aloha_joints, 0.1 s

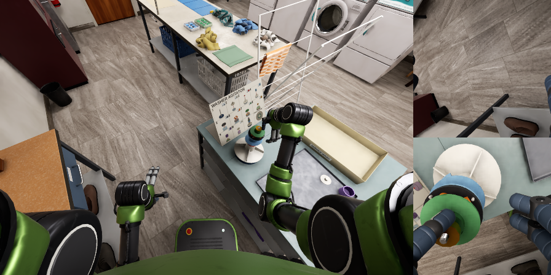R joints 16 11 120 17 -93 159, 528 -311 272, 0 0 -100, -98 -21 0, 55, tips 0 -37 146, 12 35 146, -12 36 146. L joints 2 -36 144 0 -108 -2, 317 224 193, 64 -1 -77, -77 1 -64, 126, tips 0 75 145, 12 -74 147, -12 -74 147. Torso joints 702. Base. Camera 103 -3 915, 54 -1 -84, -3 -100 0
[0.031, -0.631, 2.518, -0.001, -1.891, -0.043, 1.00, 0.000, 0.075, 0.145, 0.012, -0.074, 0.147, -0.012, -0.074, 0.147, 0.272, 0.183, 2.094, 0.305, -1.632, 2.779, 0.44, 0.000, -0.037, 0.146, 0.012, 0.035, 0.146, -0.012, 0.036, 0.146, 0.702, 0.000, 0.000, 0.000]

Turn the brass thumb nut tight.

[0.033, -0.630, 2.517, -0.001, -1.891, -0.044, 1.00, 0.000, 0.075, 0.145, 0.012, -0.074, 0.147, -0.012, -0.074, 0.147, 0.273, 0.146, 2.140, 0.343, -1.657, 2.737, 0.41, 0.000, -0.033, 0.145, 0.012, 0.035, 0.146, -0.012, 0.036, 0.146, 0.702, 0.000, 0.000, 0.000]
